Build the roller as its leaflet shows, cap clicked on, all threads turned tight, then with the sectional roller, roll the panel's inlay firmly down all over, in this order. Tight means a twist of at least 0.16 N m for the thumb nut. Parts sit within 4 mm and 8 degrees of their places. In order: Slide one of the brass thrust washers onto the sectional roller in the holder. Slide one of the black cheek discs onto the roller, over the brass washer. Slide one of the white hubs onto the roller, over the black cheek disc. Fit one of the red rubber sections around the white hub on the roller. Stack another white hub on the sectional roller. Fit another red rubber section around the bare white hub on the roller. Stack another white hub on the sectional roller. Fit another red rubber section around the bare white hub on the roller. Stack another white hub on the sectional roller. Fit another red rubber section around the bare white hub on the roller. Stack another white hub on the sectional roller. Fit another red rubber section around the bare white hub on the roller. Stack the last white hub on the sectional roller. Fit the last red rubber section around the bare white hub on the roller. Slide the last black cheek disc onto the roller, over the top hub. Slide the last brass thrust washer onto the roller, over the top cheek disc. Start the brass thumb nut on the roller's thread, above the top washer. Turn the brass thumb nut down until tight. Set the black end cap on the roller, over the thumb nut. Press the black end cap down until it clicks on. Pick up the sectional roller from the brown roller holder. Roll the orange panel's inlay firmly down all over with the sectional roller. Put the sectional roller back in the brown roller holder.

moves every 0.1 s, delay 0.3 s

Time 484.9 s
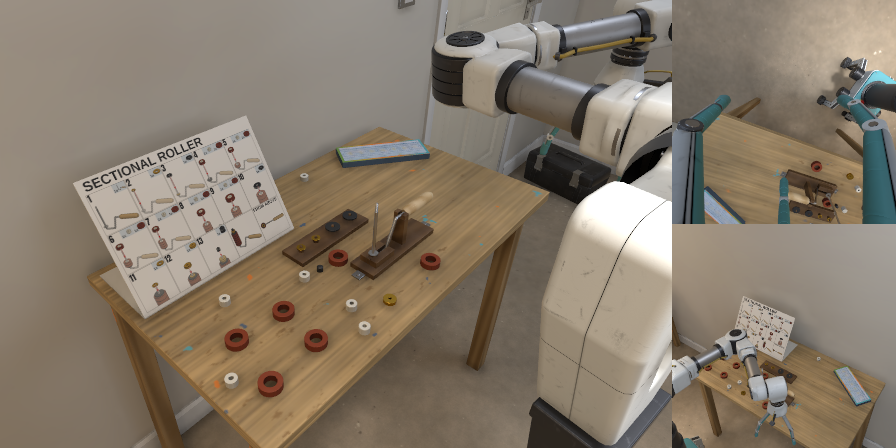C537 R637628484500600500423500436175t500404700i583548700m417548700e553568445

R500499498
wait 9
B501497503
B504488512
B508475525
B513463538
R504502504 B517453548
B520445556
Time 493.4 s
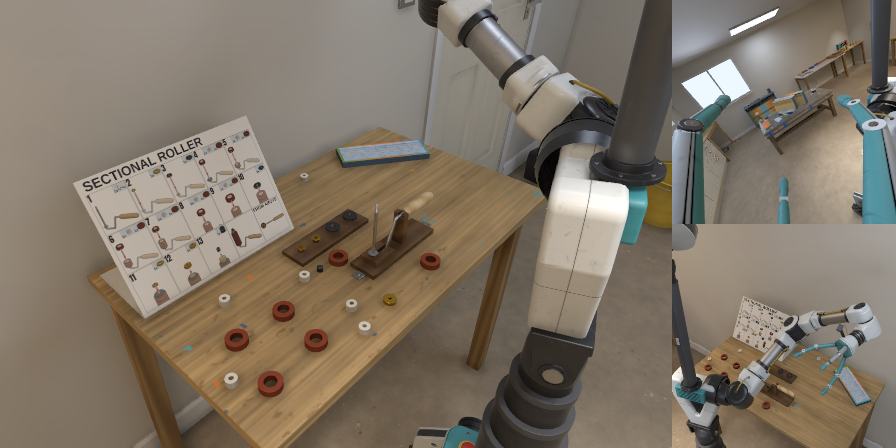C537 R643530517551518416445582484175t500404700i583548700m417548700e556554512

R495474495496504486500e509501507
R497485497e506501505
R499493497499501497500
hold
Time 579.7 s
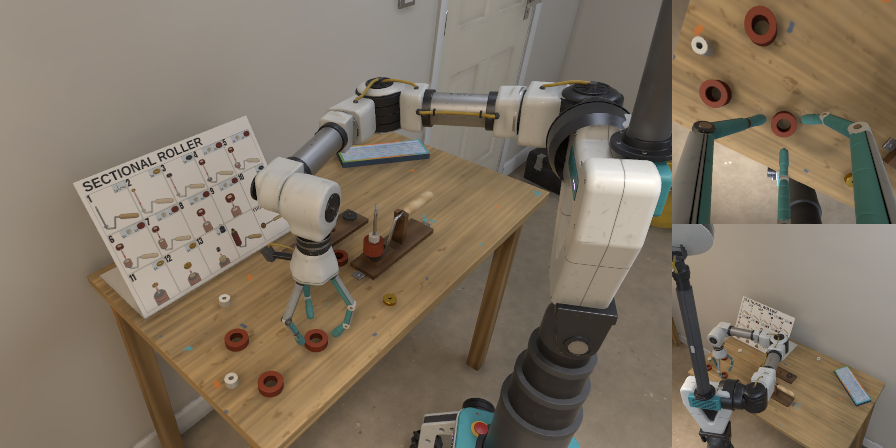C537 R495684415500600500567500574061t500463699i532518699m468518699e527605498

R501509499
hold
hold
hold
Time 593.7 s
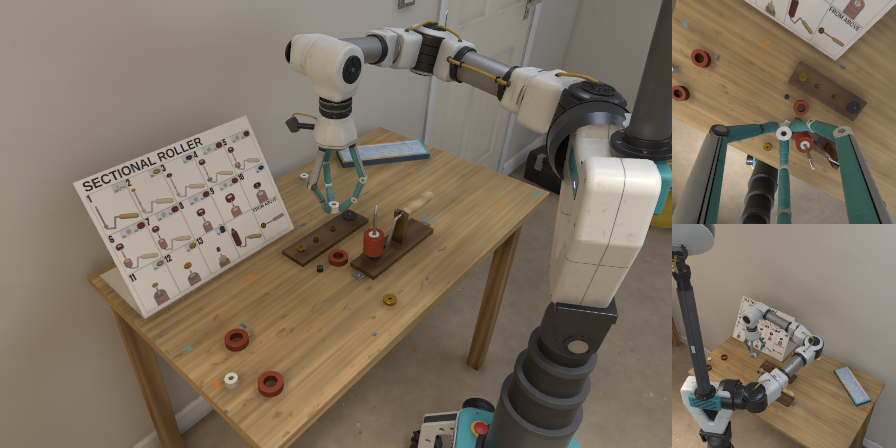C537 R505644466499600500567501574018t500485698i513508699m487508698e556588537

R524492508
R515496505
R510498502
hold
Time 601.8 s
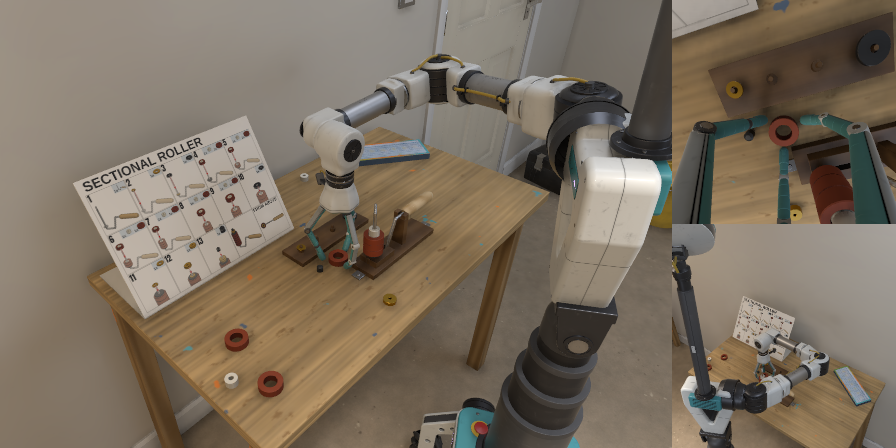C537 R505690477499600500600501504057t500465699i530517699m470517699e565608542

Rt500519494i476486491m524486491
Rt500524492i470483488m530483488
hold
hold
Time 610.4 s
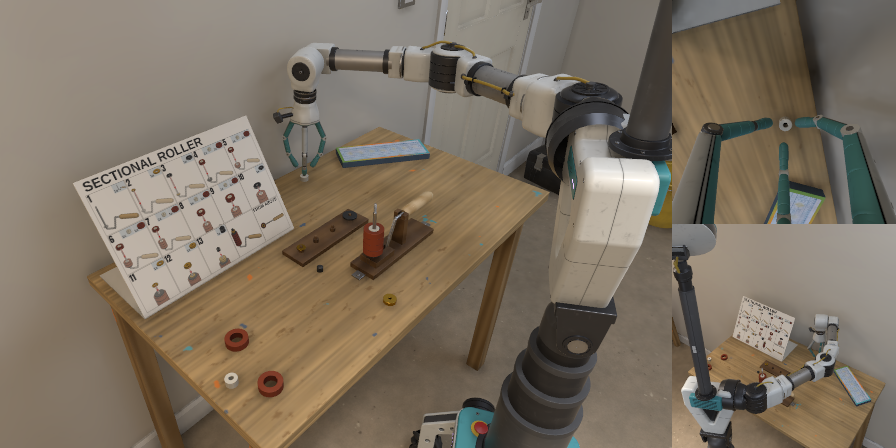C537 R480682566496600503494496600040t500474699i523513699m477513699e571603547

hold
R501504498
R501511499500500499500
R501516499
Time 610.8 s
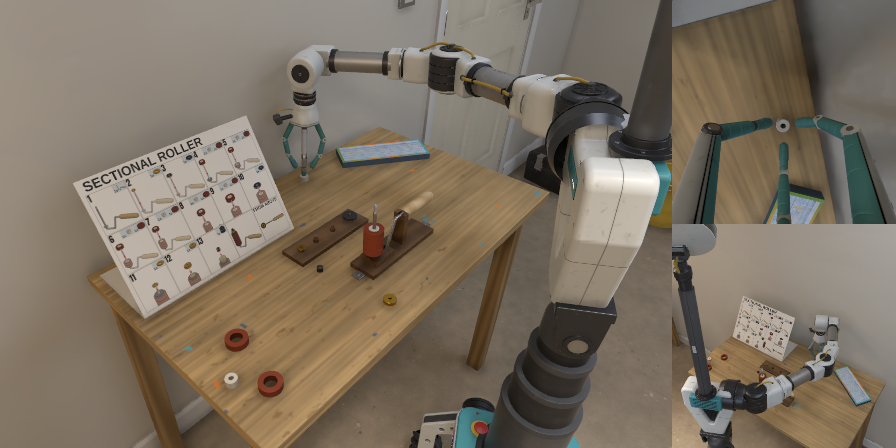C537 R480683567496600504494496600040t500474699i523513699m477513699e571603547

R500516499
R501512498
R501508499
R501503499
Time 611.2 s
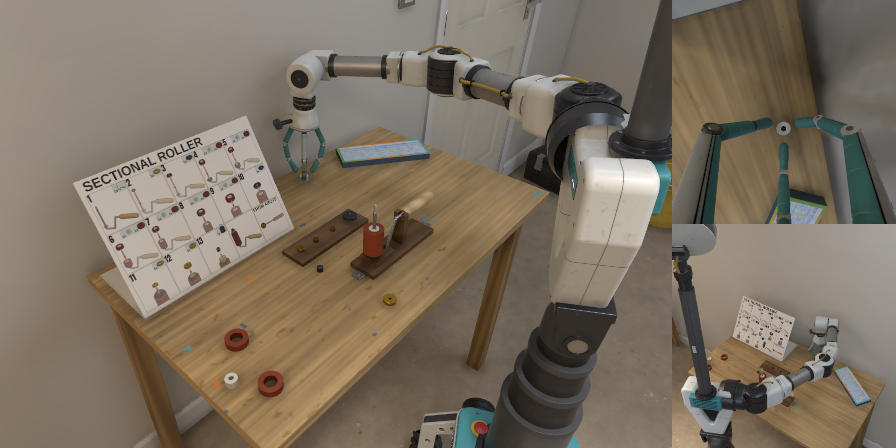C537 R480687567497600504493496600040t500474699i523513699m477513699e570605546

hold
hold
Rt500505500i495497500m504498500
Rt500511500i491495500m509495500
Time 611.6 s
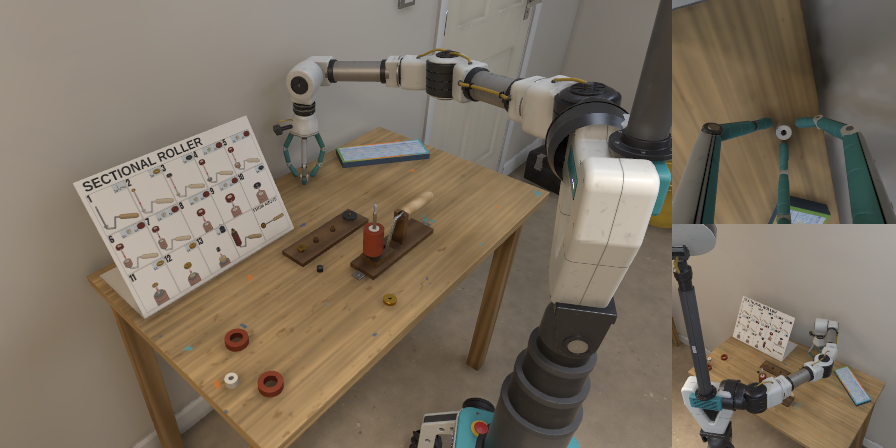C537 R480690567497600504494496600040t500474699i523513699m477513699e570606546

Rt500512500i490494500m510495500
Rt500510500i491495500m509495500
Rt500505498i492496497m507496498
Rt500514494i481489491m518489492
Rt500522490i471483485m529483486
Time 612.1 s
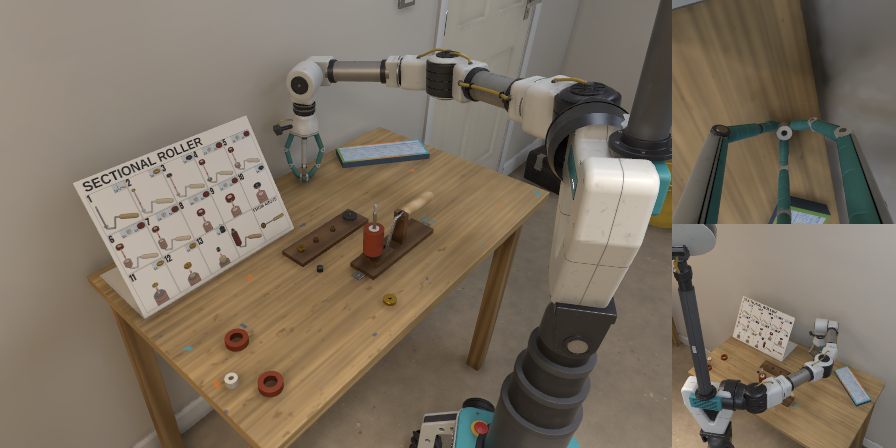C537 R480690567497600504494496600021t500484700i515509700m485509699e570606546

Rt500523491i471483486m529484486
Rt500521491
Rm529483486
Rt500520492
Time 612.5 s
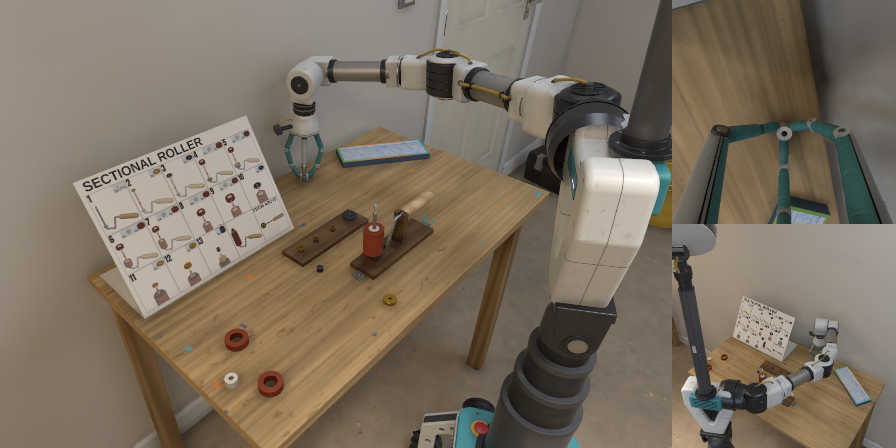C537 R480690567497600504494496600018t500486698i513508699m486508699e570606546

hold
hold
R501492498
R502485497
R503474494
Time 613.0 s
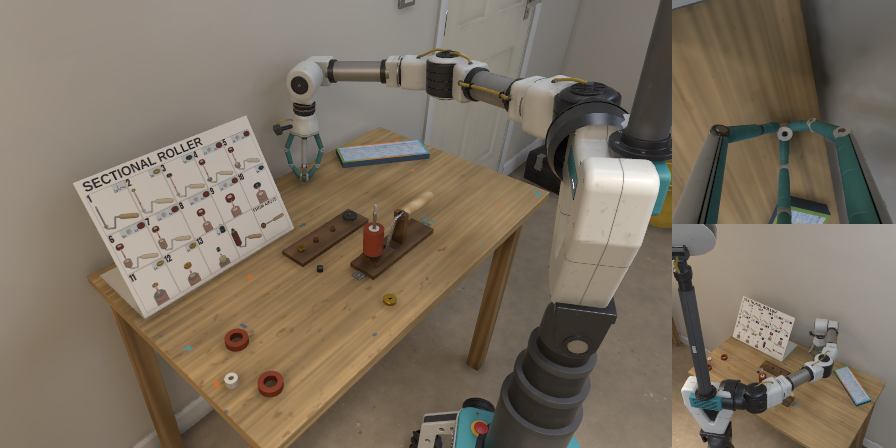C537 R480690567497600504494496600018t500486697i513508699m486509699e570606546

R506467489
R511462476500503500500
R517461463500506500500
R523465453499510500500e522486511
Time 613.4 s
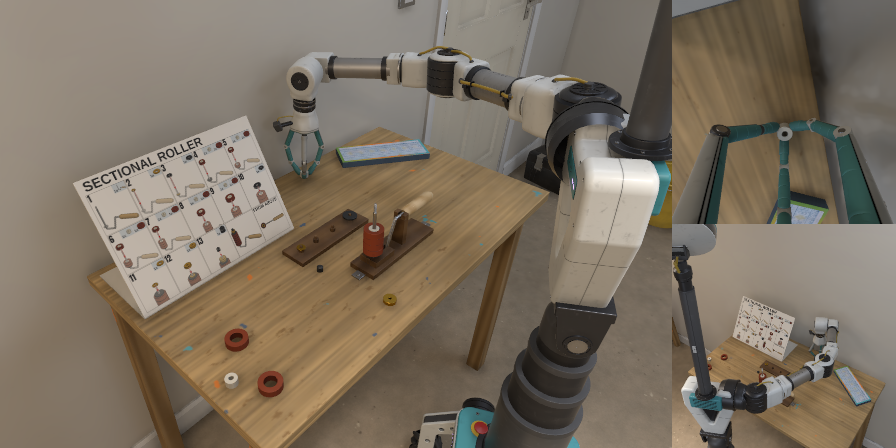C537 R480686567497600504494496600018t500486698i513508699m486509699e571605546

R525469448499513499500i471484486m529482485
R526472447498515499500
R525473446499516499500
R526473447499516499500
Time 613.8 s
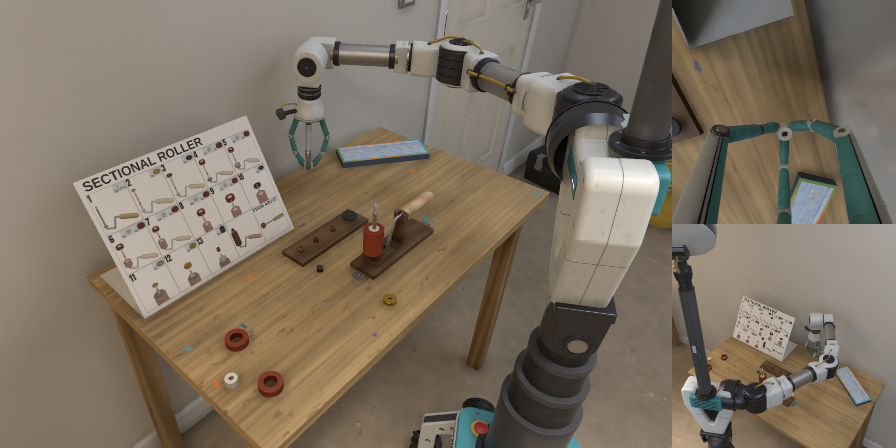C537 R485674557496600504499496600018t500486698i513508699m486509699e577600550

R526473446499515499500
R526473446498515499500
R526473446498515499500t500519493m530483485
R525472446498516499500
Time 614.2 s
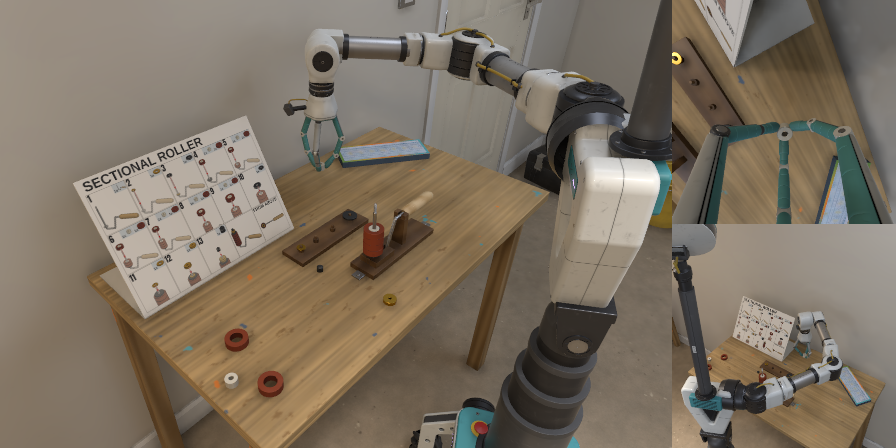C537 R494665538497600504518497598018t500486698i513508699m486508699e583596552

R525473446498516499500
R526473446498516499500e496490498
R526473446499515499500
R526473446499515499500
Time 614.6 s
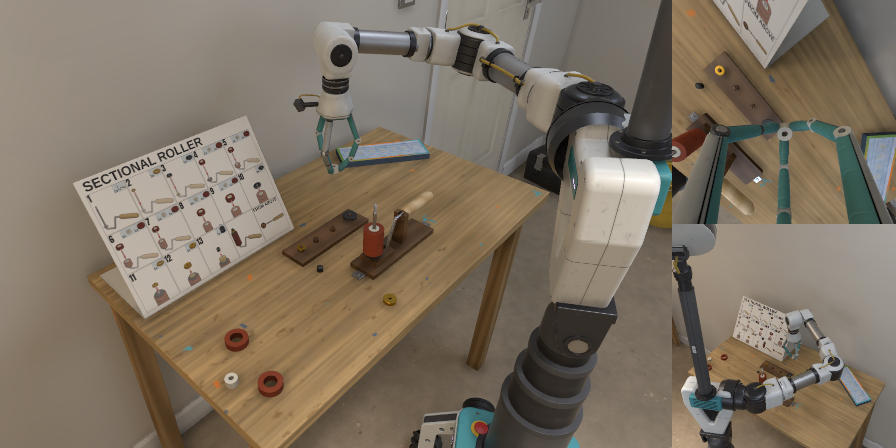C537 R503656520498600503535498594018t500486698i513508699m486508699e585594553

R525474446499515499500
R525474446498515499500
R525475447498514499500
R524478452499510500500
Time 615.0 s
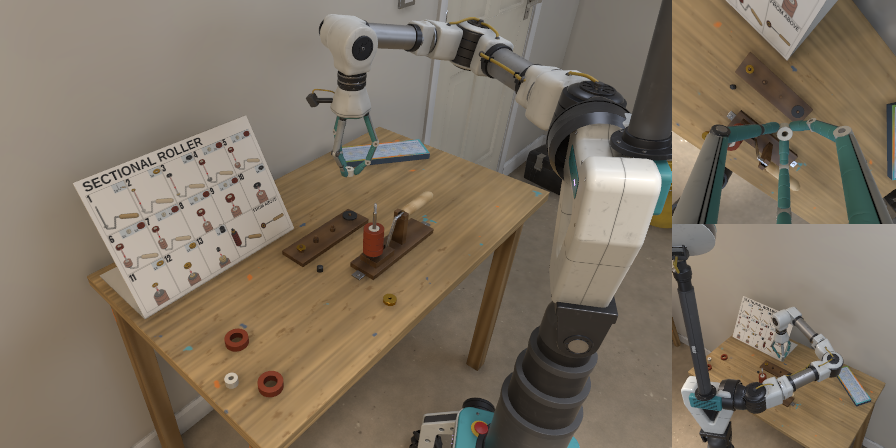C537 R511647502499600502552499585018t500486698i513508699m486508699e582590552

R521484459
R516490468e489493494
R511494476e492493495
R507496484
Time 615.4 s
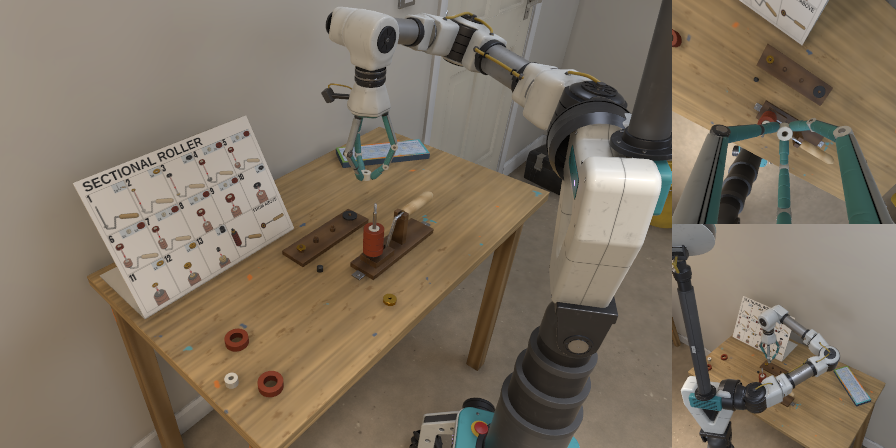C537 R520638484500600501565500576018t500486698i513508699m486508699e576586549

R504498490499500499500
Rt500518494i470484486m530482484
R502499497
hold
